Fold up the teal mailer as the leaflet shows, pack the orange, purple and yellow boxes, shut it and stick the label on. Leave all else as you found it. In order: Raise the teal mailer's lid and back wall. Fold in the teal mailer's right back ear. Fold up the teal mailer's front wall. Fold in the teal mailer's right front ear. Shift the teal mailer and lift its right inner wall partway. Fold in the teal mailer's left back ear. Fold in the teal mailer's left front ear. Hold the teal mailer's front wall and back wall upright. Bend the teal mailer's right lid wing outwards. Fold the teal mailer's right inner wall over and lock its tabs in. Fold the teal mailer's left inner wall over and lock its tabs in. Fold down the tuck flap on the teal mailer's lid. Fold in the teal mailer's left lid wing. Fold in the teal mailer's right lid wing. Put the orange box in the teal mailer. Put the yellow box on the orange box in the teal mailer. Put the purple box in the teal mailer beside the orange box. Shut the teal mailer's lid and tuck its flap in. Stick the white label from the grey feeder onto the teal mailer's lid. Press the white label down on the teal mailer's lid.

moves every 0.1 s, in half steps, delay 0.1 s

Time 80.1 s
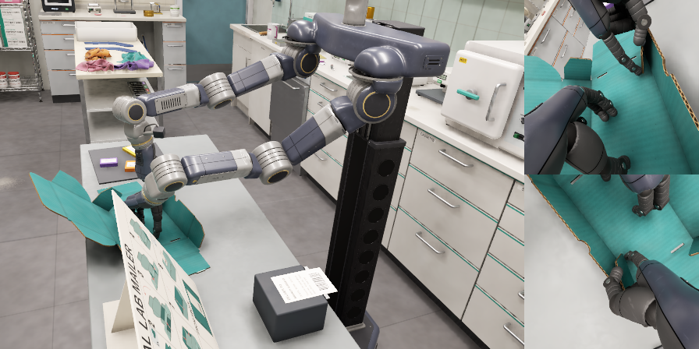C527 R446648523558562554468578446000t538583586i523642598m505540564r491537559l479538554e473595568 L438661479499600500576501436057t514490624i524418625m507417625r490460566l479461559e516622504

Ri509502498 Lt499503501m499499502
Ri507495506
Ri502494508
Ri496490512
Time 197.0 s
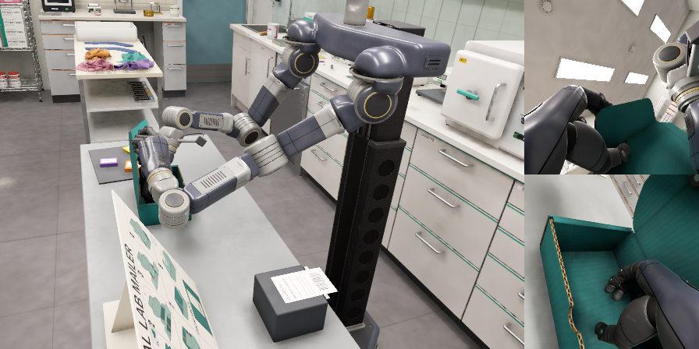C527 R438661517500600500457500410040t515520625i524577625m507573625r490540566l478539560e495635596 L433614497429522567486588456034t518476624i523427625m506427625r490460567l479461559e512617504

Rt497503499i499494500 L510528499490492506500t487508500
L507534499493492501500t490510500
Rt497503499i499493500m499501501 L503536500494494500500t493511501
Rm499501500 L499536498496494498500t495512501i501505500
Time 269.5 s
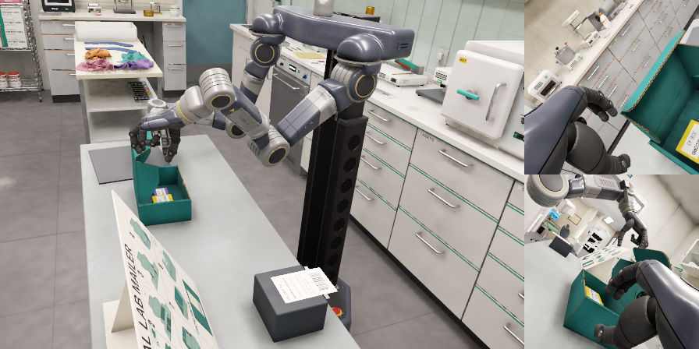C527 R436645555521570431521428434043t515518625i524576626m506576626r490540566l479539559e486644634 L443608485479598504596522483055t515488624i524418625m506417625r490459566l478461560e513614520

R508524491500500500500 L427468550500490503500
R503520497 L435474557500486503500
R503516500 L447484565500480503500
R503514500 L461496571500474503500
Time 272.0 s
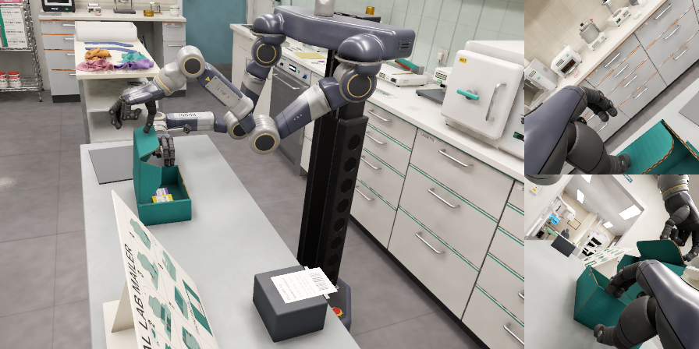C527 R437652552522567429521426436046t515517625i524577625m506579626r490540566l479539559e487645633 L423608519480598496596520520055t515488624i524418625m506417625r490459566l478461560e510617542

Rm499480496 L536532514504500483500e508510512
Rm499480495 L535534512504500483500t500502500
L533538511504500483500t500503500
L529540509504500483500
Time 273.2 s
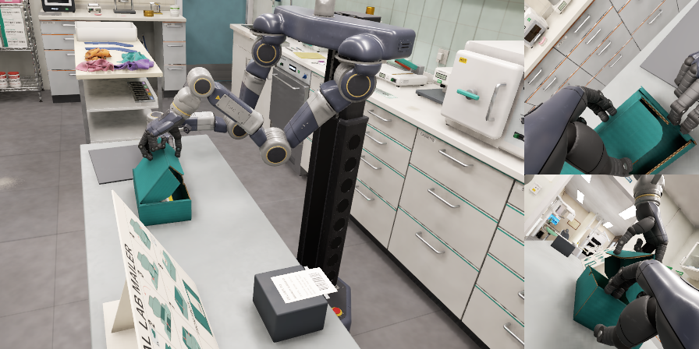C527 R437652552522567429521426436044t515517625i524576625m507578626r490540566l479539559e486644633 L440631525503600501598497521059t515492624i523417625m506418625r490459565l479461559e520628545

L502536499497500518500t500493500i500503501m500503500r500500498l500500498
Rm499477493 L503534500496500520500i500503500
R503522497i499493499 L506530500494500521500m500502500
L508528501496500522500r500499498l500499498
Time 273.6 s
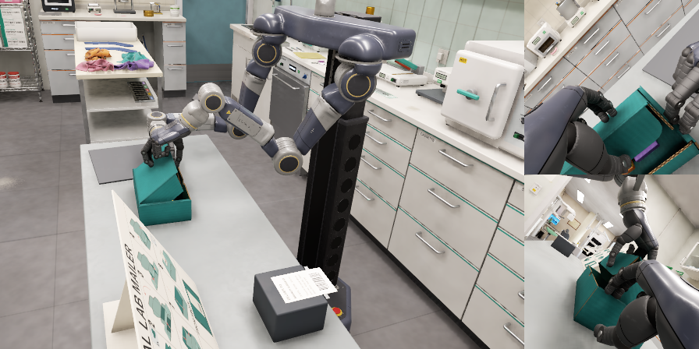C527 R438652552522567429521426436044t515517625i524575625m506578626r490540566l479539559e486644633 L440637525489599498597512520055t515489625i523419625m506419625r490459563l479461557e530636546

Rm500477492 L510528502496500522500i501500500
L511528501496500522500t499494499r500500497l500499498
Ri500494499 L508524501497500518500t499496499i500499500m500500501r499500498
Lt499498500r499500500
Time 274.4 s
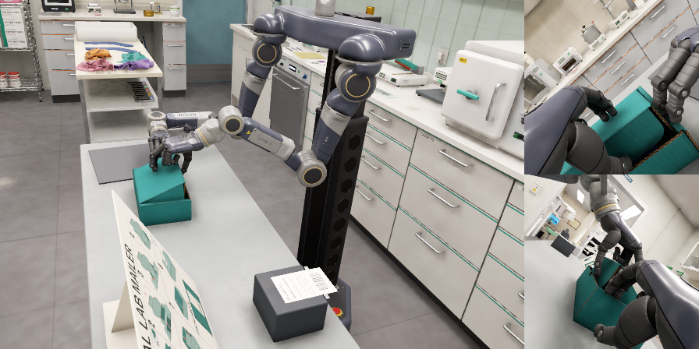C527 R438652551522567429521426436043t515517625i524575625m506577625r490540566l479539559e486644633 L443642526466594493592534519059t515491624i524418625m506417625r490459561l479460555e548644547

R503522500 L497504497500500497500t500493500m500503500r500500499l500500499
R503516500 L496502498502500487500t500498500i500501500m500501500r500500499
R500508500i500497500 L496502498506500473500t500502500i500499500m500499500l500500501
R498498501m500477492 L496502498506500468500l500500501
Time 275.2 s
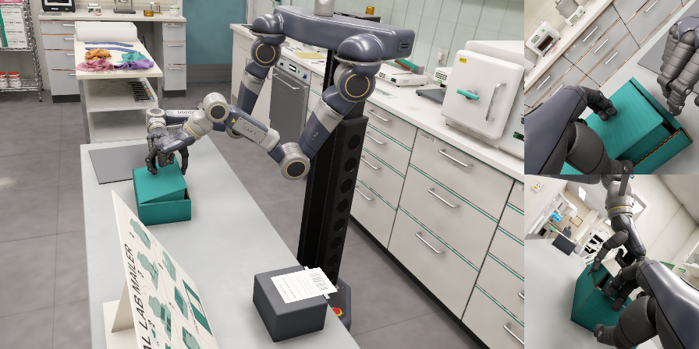C527 R436650553522569431521428434031t515517625i523573625m506555618r490540566l479539559e485644634 L443643526493600499598507520065t516496624i524417625m506416625r490459561l478460556e533638547

Ri500502500m500515504 L501510502504502478500t500483500i500508500m500507500r500499499l501499499
L503512500504502483500t500486500r500500497l501500497
L504510499502500490500t499504500i500497500m500497500r500500502l500500502
L504512499502500493500i500494500m500494500r500502503l500500502
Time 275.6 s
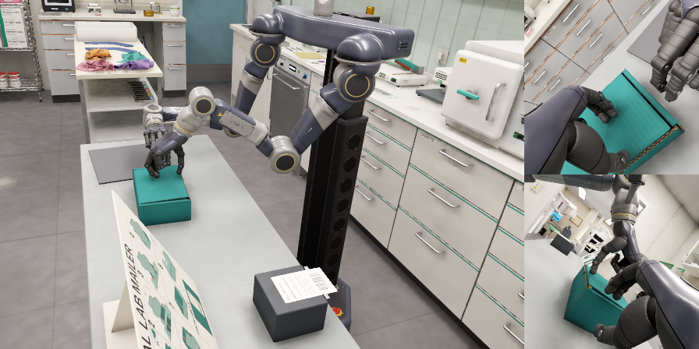C527 R434648554522569431521428434043t515517625i524576626m506576625r490540566l479539559e483643635 L443644526509600502598490520046t516481624i524421625m506421625r490459562l479460556e526633546

L502510499500500494500i500493500r500500504l500500502
Li500492500m500496501l500500501
L502512499
Li500492500m500497501
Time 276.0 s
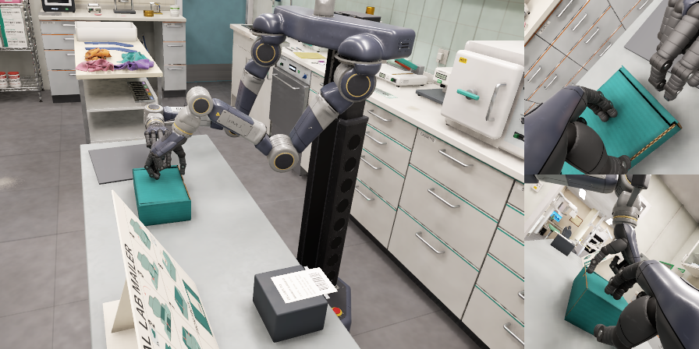C527 R434648555522570431521428434043t515517625i524576626m506576625r490540566l479539559e483643635 L443645526512599503597488520057t515490624i523419625m506417625r490460566l479460559e525632545

L502508499i500491500m500496501l500501501
L504486499498500510500i501490500
L507462499494500524500i501491501
L507462499497500521500i500501500m500499500
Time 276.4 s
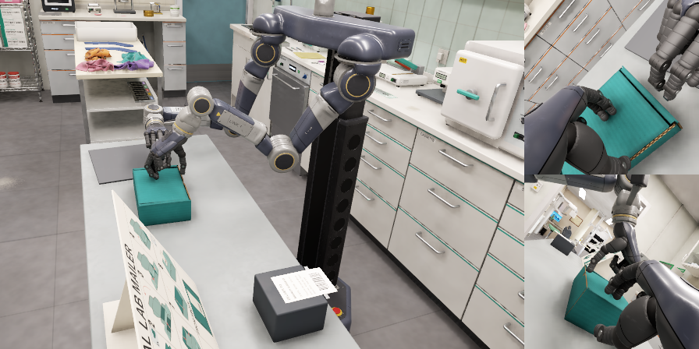C527 R434648554522570432521428434043t515517625i524576626m506576625r490540566l479539559e483643634 L443644526509600502598490520062t515490624i524412625m506415625r490460566l478461560e526633546

L507482502499500508500i500505500m500501500
Li500505500m500502500
Li500503500
hold
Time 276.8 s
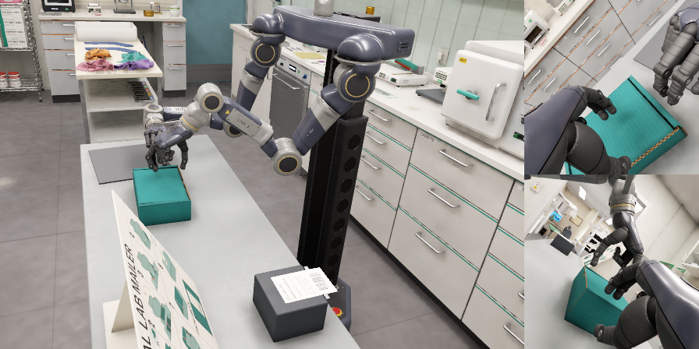C527 R434648554522570431521428434043t515517625i524576626m506576625r490540566l479539559e483643635 L444639526500600500598500520061t515490624i524414625m506415626r490460566l478461560e528635546

hold
hold
hold
R504500499
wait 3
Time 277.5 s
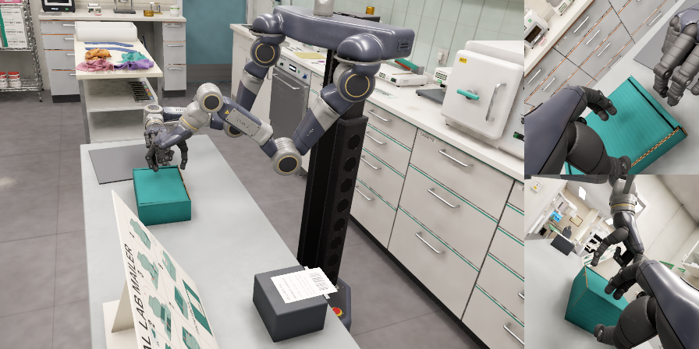C527 R434648554522570431521428434043t515517625i524576626m506576625r490540566l479539559e483643635 L444639526500600500598500520060t515490624i524416625m506415626r490460566l478461560e528635546

R498500491 L536480477t500493500i500508500m500508500e506504500
R494504481 L570464455500500503500t500488500i500512500m500512500
R493504477 L583470440499500508500t500488500i500512500m500512500
R493504477 L584486432499500511500t500491500i500505500m500506500
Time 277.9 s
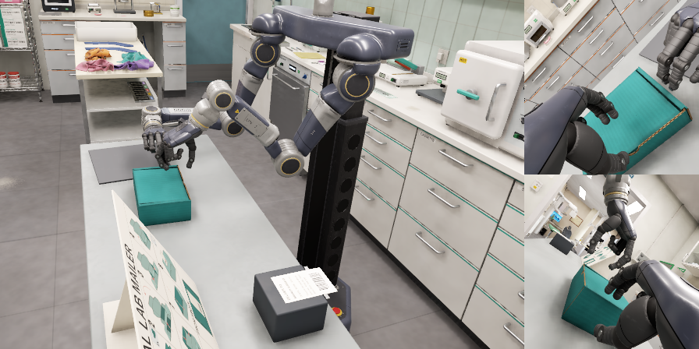C527 R433649552522570432521428434043t515517625i524576626m506576625r490540566l479539559e482643634 L453635520498600500598502520043t515482624i524425625m506425626r490460566l478461560e530636546

R492504478 L583494428499500511500t500498500i500504500m500504500
R492506478500502500500 L581496429501500513500t500498500
R495508486 L581498429499500514500t501493498i499505499m500505498r500500499l501500499
R499510493 L581498429499500514500t500498500i500501500m500501500r500501500l501500500
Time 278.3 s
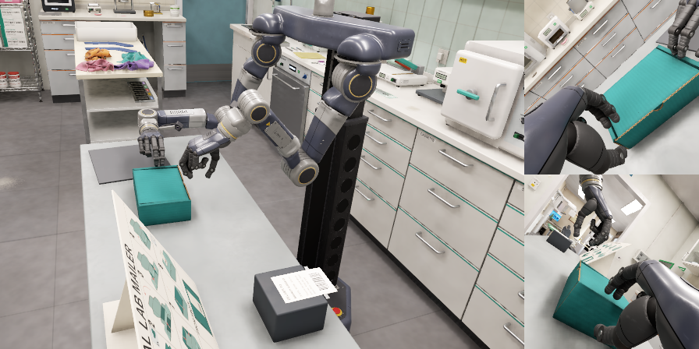C527 R431650547522570432521428434043t515517625i524576626m506576625r490540566l479539559e479641632 L470633504488599499597512520032t515477624i524430625m506430626r490460566l478461560e540641542

R500512497 L581496429499500514500t501492499i499504500m500504499r500500499l500499499
R502514499 L580496430499498514500t500503501i500499501m500498501r500500501l500499500
R503516500 L580498430499498514500
R503518500 L580500430499500514500l500500501e504500483
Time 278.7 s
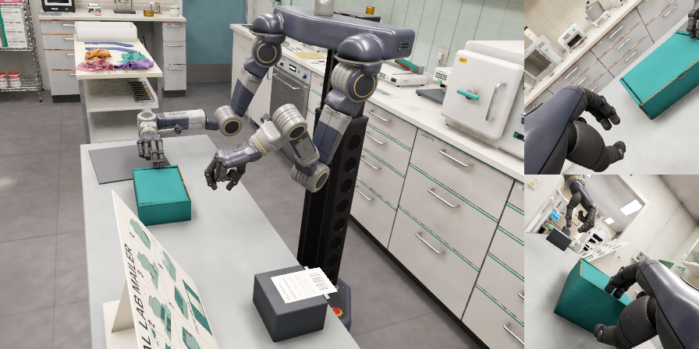C527 R430653546521569431521428434046t515517625i524578626m506579625r490540566l479539559e478641632 L487632489476597498595523521026t515473624i523432625m506432625r490460566l479460559e548644539

R503522500m500496500 L578500429499500514500
R503524497i499496499 L576498429499500514500
R505524496i499494499m500492500 L577498427499500514500r500500499
R505522496i499492499m499490500 L578500429499500514500
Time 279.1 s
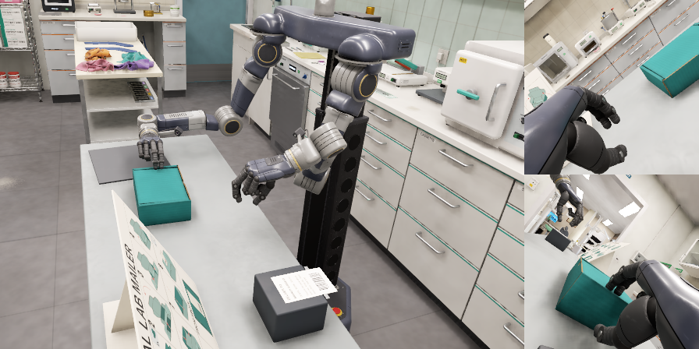C527 R430654547521568429521426435050t515517625i524582625m507583625r490540566l479539559e478641632 L504632473465594497592534520030t515476624i523431626m506430625r490460567l478461560e548644534

Ri499491500m499488500 L578500429499500514500
Ri499490499m499487499 L576498429499500514500e508484437
Ri499489499m499486499 L576498429501500513500e531488435
Ri499488499m499485499 L577498430501498513500e547488438
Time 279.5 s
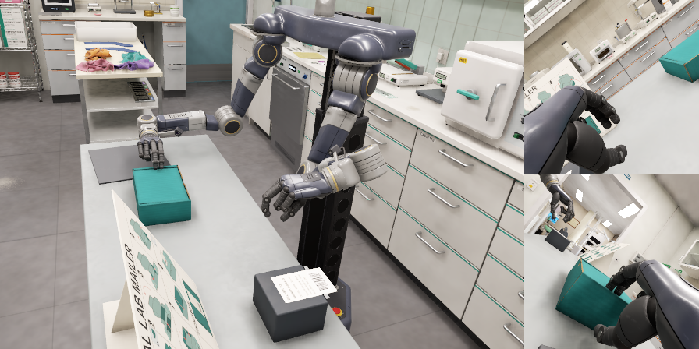C527 R430654546521567429521426436049t515517625i524581625m506583625r490540566l479539559e478641631 L521631457455589497587545520030t515476624i523431626m506430625r490460566l478461560e548641522

Ri499488499m499484499 L578498429499498514500e555488441
Ri499487499m499483499 L577498430499500514500e562484443
Rm500483498 L577498430499500514500e566480445
Ri499487498m500483497 L577498430498498515500e570476449
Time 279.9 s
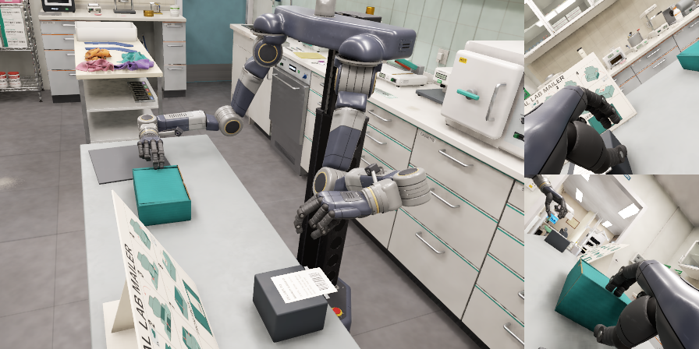C527 R430653546521567429521426436047t515517625i524579626m506581626r490540566l479539559e478641631 L538631442445584497582554520030t515476624i523431626m506430625r490460566l478461560e560637508

Rm500482497 L577498430499498514500e573470452
Ri499487498m499482497 L575500431499498514500e564460449
Rm499481497 L568508438497498518500
Ri499487498 L550518448497498524500
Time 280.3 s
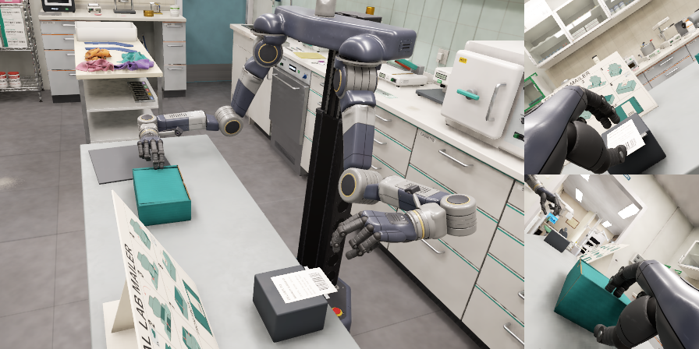C527 R430653546521567429521426436046t515517625i524577625m506579626r490540566l479539559e478641631 L555631426435576496574564520030t515476624i523431626m506430625r490460566l478461560e575630496

Rm499481496 L517534474497498530500
Rm499481496 L486546499498498534500
Rm499481496 L468554515498498534500
Rm500480496 L463552519498498531500
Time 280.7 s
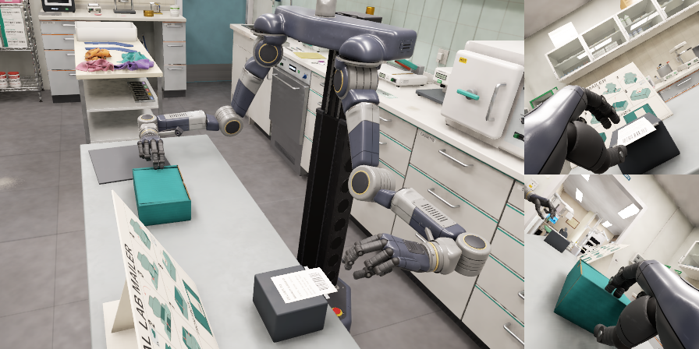C527 R431653546521567429521426436045t515517625i524577625m506579626r490540566l479539559e478641631 L557638421419558494556580519030t515476624i523431626m506430625r490460566l478461560e580626492

L475532514499500520500
L490510506
Rm499479495
Ri498487498
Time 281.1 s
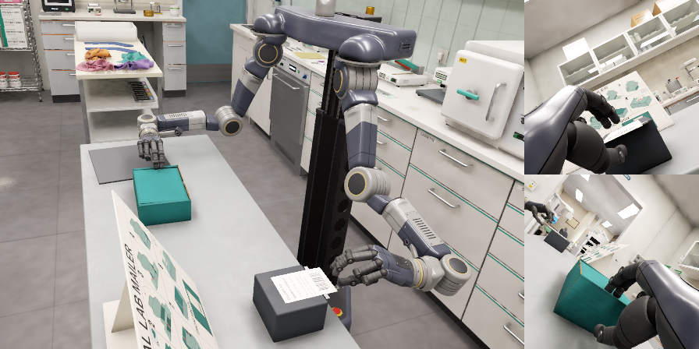C527 R430653546521567429521426436045t515517625i524577625m507579626r490540566l479539559e478641631 L553644423413548493546587519030t515476624i523431626m506430625r490460566l478461560e579628494

Rm499478495
hold
Rm499478495 L495498504
L493498504
Ri499488498m499478494
Rm499477494
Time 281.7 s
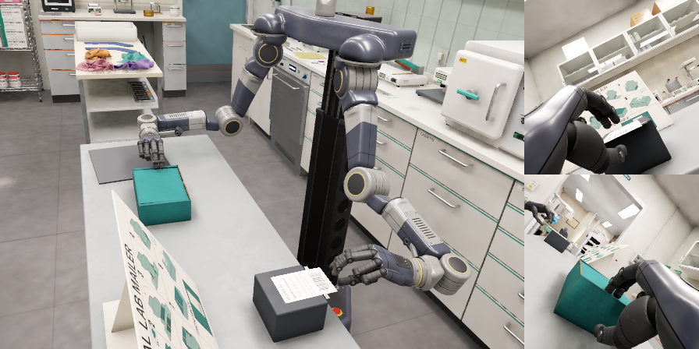C527 R431653546521567429521426436045t515517625i523576625m506578626r490540566l479539559e478641631 L553644424413548493547586519030t515476624i523431626m506430625r490460566l478461560e578629495

hold
Rm500477494
L494500502
Ri499489498 L483502499
Rm499476493 L473504494
L469506492
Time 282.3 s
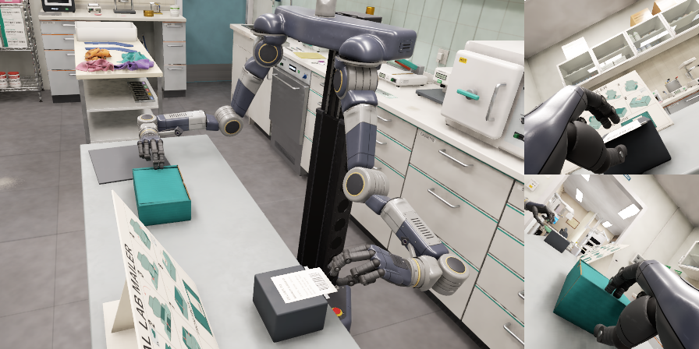C527 R430653546521567429521426436044t515517625i524576625m507578625r490540566l479539559e478641631 L551644423413548493547586519030t515476624i523431626m506430625r490460566l478461560e577629495

L471506494
L470506497
Rm499476493 L473504497
Rm499475493
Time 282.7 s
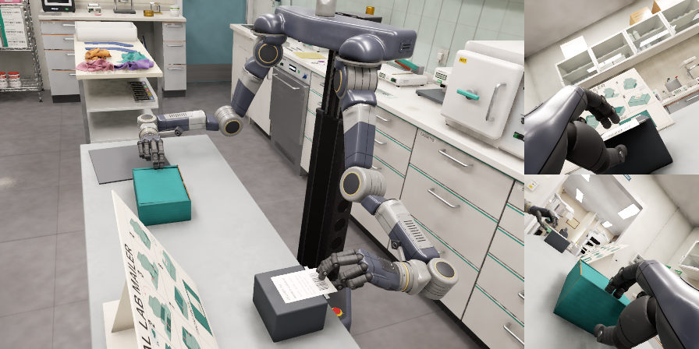C527 R431653546521567429521426436044t515517625i524576625m506578625r490540566l479539559e478641631 L545646422413548493547586519030t515476624i523431626m506430625r490460566l478461560e575628494

hold
Ri499490499 L498498501
Rm500475493
Lt500495500i500506500m500505500
hold
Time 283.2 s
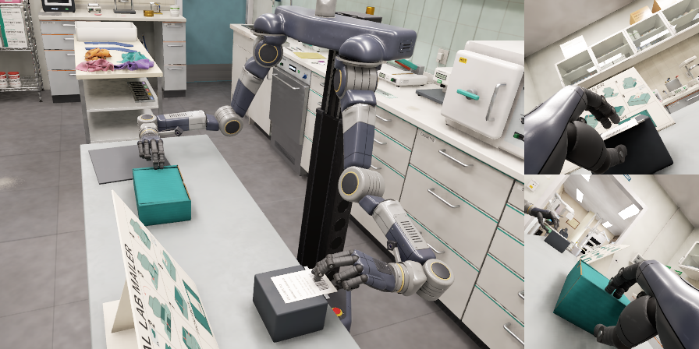C527 R431653546521567429521426436044t515517625i523576626m506578625r490540566l479539559e478641631 L544646421413548493547586519030t515476624i523431626m506430626r490460566l478461560e575629494

Rm499474492 Lt500495500i500506500m500506500
L497498503t500495500i500506500m500506500
Ri499491498 Lt500496500i500506500m500506500
Lt500496500i500507500m500506500
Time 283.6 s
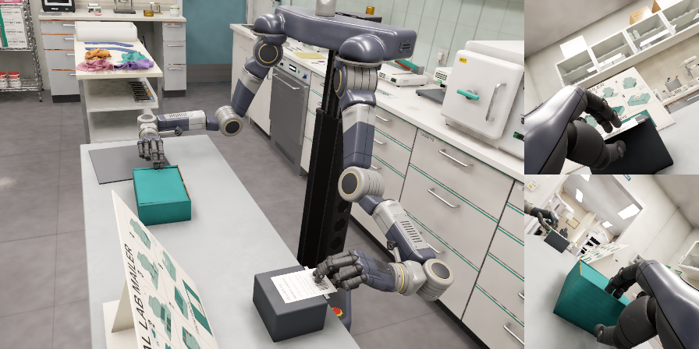C527 R431653546521567429521426436044t515517625i524576626m506578626r490540566l479539559e478641631 L543646421413548493547586519015t515469624i523440626m506438626r490460566l478461560e574629494

Lt500495500i500507500m500506500
Lt500495500i500507500m500501500
Rm499473492 Lt500495500i500502499m500500499
Rm499473491 Lt500495500i500501499
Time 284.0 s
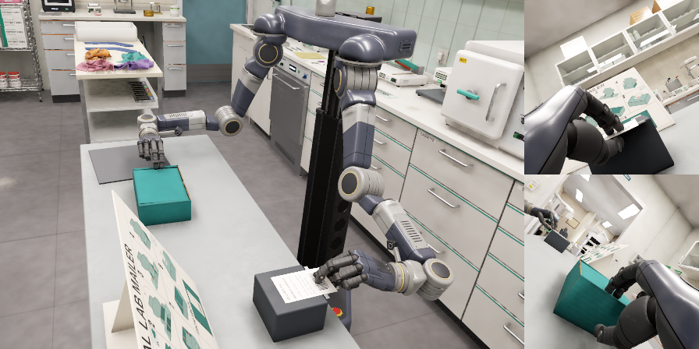C527 R431653546521567429521426436044t515517625i524576625m506578625r490540566l479539559e478641631 L544646421413548493546587519005t515464625i524446627m506442626r490460566l478461560e574629494

Lt500495500i500500499
Lt500498499i499506498m500502499
Ri499492499 Lt501491497i498510497m500505499r500500499l501500498
Rm499473491 Lt501485494i497513496m500507497r500500497
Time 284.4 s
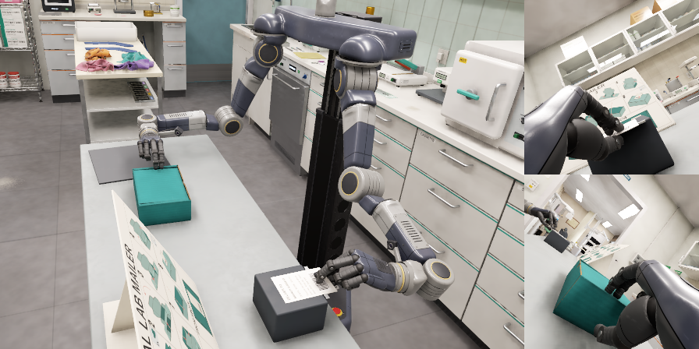C527 R431653546521567429521426436044t515517625i524575625m506577625r490540566l479539559e478641631 L544646421413548493546587519003t515462625i524447626m506442625r490460566l478461560e574629494

Lt502483493i497513495m499507497l501500497
Ri499492499 L496498501t501485494r500500497
L492476499r500500497l500500497
Ri499493499 L483452493r500500497
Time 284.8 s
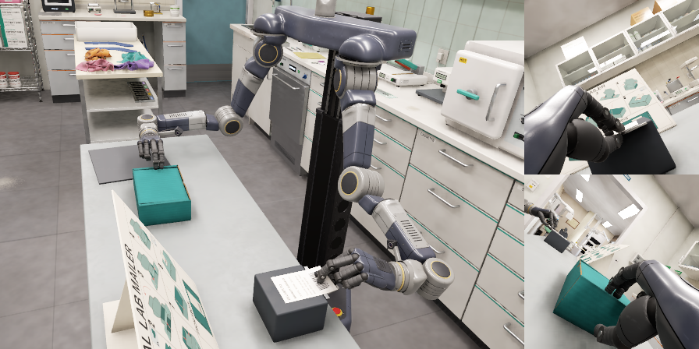C527 R431653546521567429521426436044t515517625i524576625m506577625r490540566l479539559e478641631 L543645421413548493546587519000t516460624i525449626m506446624r490460562l479461557e574628494

L473436476t501484494m500501499r500500497l500500498
L461430462t500485494m501500500r500500497l500499498
Ri500493499 L451428463i497506498m500503499l500499498
L443436478t502484494i498505498m500505498r500499498l500499498
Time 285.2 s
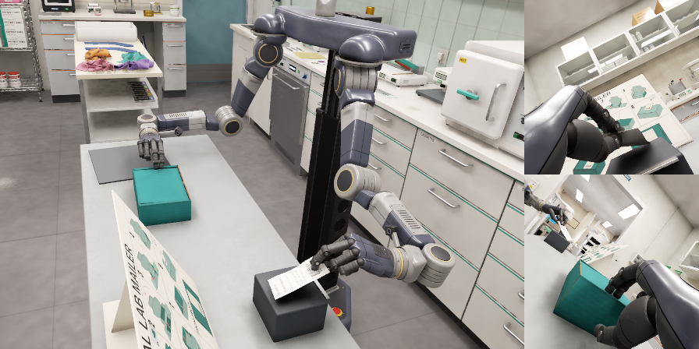C527 R431653546521567429521426436044t515517625i523576625m506577625r490540566l479539559e478641631 L537631415413549493547586519000t514460624i524453625m506445624r490460559l479460554e571626491

L435458520
Ri499494499 L428480558
L428492576500500500500t503484494r499499499l500499499
L434496579500502497500
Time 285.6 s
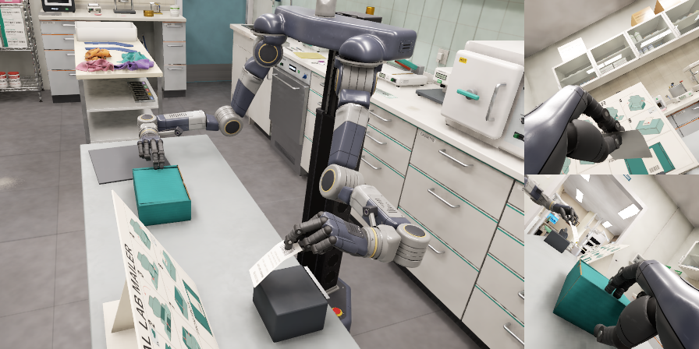C527 R430653546521567429521426436044t515517625i524576625m507577625r490540566l479539559e478641631 L523623420413549493547586519000t514460624i524452625m506445624r490459557l478459552e562629496

Rm499472490 L434498579
L432500578r500498499l500500499
L434500579
L434498579502502499500
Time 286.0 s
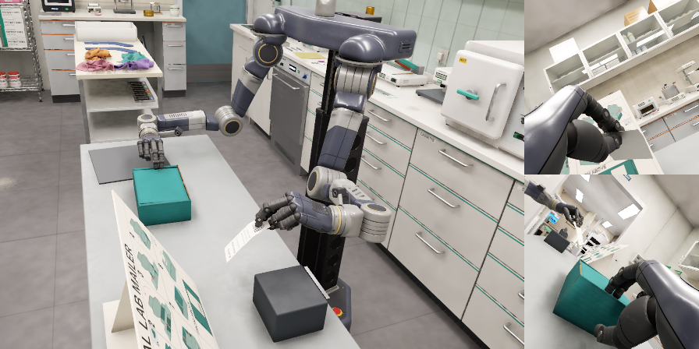C527 R430653546521567429521426436044t515517625i524576625m507577625r490540566l479539559e478641631 L509623437414550494549585519000t514460624i524452625m506445624r490458556l478458551e556639512

Ri499494499 L434498579
L434498579
L434500579
Ri499495499 L432500578500502497500
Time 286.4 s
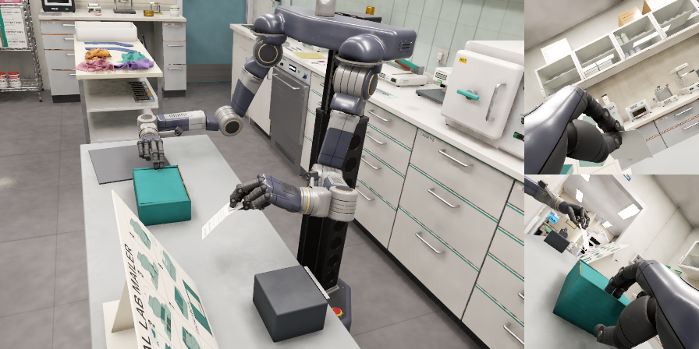C527 R430653546521567429521426436044t515517625i524576625m507577625r490540566l479539559e478641631 L494623455414551495549585519000t514460624i524452625m506445624r490457556l478458551e557645528

Ri499495500m498472490 L432498578
L434498579
Ri500495500 L434500579
L432500578502500499500t504484494
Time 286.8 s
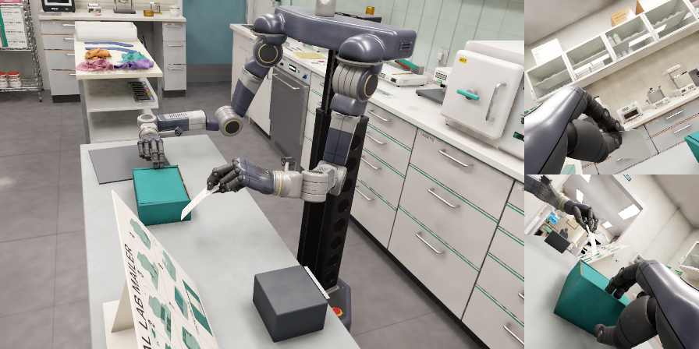C527 R431653546521567429521426437044t515517625i523576626m505577625r490540566l479539559e478641631 L480623472415552496551584519000t514460624i524452625m506445624r490457556l478458551e563648540

L432500578
L434498576500502497500
L434498576
L432500578
